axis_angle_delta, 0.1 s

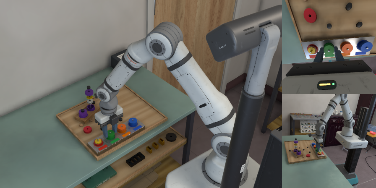R 512 215 55, 0 0 -100, 8 -100 0, 35. Base. Camera -476 750 1161, 64 -45 -63, -57 -82 0

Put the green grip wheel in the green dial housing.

position: 0.0 0.0 0.0; gripper: 4.6
